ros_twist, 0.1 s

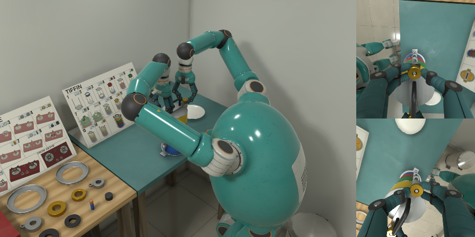R 346 -147 1107, 0 -1 -100, -98 -20 0, 18, tips 0 -18 144, 12 18 146, -12 17 145. L 392 -14 1106, 1 -1 -100, 94 -34 1, 19, tips 0 18 145, 12 -18 146, -12 -19 146. Base. Camera -192 1120 1945, 34 -75 -57, -91 -41 0

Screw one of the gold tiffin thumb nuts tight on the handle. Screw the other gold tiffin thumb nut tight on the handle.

right_twist: {linear: {x: -0.002, y: -0.005, z: 0.001}, angular: {x: -0.03, y: -0.05, z: -2.07}}
right_gripper: {position: 0.003}
right_thumb: {thumb_x: 0.000, thumb_y: 0.000, thumb_z: 0.000}
right_index: {index_x: 0.000, index_y: 0.000, index_z: 0.000}
right_middle: {middle_x: 0.000, middle_y: 0.000, middle_z: 0.000}
left_twist: {linear: {x: 0.004, y: -0.002, z: 0.002}, angular: {x: 0.05, y: -0.02, z: -2.07}}
left_gripper: {position: 0.004}
left_thumb: {thumb_x: 0.000, thumb_y: 0.012, thumb_z: 0.010}
left_index: {index_x: 0.000, index_y: 0.000, index_z: 0.000}
left_middle: {middle_x: 0.000, middle_y: 0.000, middle_z: 0.000}
cmd_vel: {linear: {x: 0.000, y: 0.000}, angular: {z: 0.00}}
